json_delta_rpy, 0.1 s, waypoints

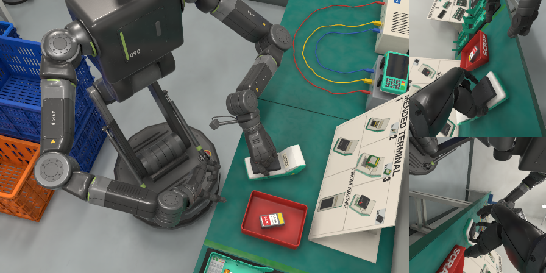R 483 -50 72, 37 73 -58, -89 46 1, 90, tips 15 -6 124, 24 100 125, 6 99 125, -10 40 66, -21 39 59. L 504 117 41, 18 31 -93, -88 47 -1, 41, tips 15 -9 124, 16 -85 125, 6 -44 66, -10 -40 58, -22 -42 53. Base. Camera 896 -366 1140, -45 30 -84, 61 79 -4

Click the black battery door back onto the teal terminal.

{"right": {"position": {"x": 0.2, "y": 0.5, "z": 0.2}, "grip": 0.95, "thumb": {"thumb_x": -0.8, "thumb_y": -0.8, "thumb_z": -0.1}, "index": {"index_x": -0.8, "index_y": 0.3, "index_z": 0.0}, "middle": {"middle_x": 0.0, "middle_y": 0.2, "middle_z": 0.0}, "ring": {"ring_x": 0.0, "ring_y": 0.7, "ring_z": 0.0}, "little": {"little_x": 0.3, "little_y": 0.1, "little_z": 0.0}}, "left": {"position": {"x": -0.5, "y": 0.5, "z": 8.5}, "grip": 0.44, "thumb": {"thumb_x": 0.2, "thumb_y": 0.8, "thumb_z": 0.0}, "index": {"index_x": 0.2, "index_y": -0.6, "index_z": 0.0}, "middle": {"middle_x": 0.0, "middle_y": 0.3, "middle_z": 7.5}, "ring": {"ring_x": 0.0, "ring_y": 0.1, "ring_z": 5.6}, "little": {"little_x": 1.0, "little_y": 2.1, "little_z": 5.2}}, "base": {"forward": -0.1, "left": 0.1, "turn_left": 0.0}}
